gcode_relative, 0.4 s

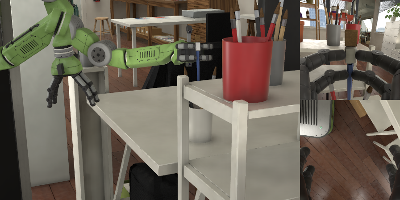R 362 -131 129, 6 10 -99, 98 17 8, 126, tips 18 -74 147, 18 74 147, -18 74 147, -18 -74 147. L 722 54 276, 56 -81 16, -83 -56 5, 12, tips 18 15 129, 18 -14 129, -18 -9 130, -18 10 130. Camera 1169 -1321 508, -40 88 -26, 91 41 -2

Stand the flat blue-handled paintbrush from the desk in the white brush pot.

T2 G91 G1 X4.1 Y-5.8 Z-56.2 A-0.1 B-0.4 C0.0 S0.0
